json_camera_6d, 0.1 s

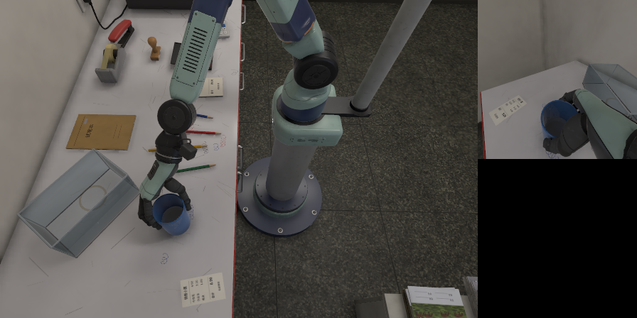R -158 132 677, 29 80 52, -84 48 -27, 64, tips 16 9 124, 21 86 125, 4 88 125, -12 85 121, -28 84 109. Camera 1529, 0 -50 -87
{"arm": {"position": [-0.158, 0.132, 0.677], "rotation": [0.465, 0.353, -0.812, -0.835, 0.479, -0.270], "gripper": 0.064, "thumb": [0.016, 0.009, 0.124], "index": [0.021, 0.086, 0.125], "middle": [0.004, 0.088, 0.125], "ring": [-0.012, 0.085, 0.121], "little": [-0.028, 0.084, 0.109]}}

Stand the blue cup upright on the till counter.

{"arm": {"position": [-0.158, 0.132, 0.677], "rotation": [0.464, 0.353, -0.812, -0.836, 0.479, -0.269], "gripper": 0.049, "thumb": [0.016, 0.044, 0.117], "index": [0.020, 0.067, 0.123], "middle": [0.005, 0.075, 0.123], "ring": [-0.011, 0.079, 0.121], "little": [-0.028, 0.084, 0.109]}}
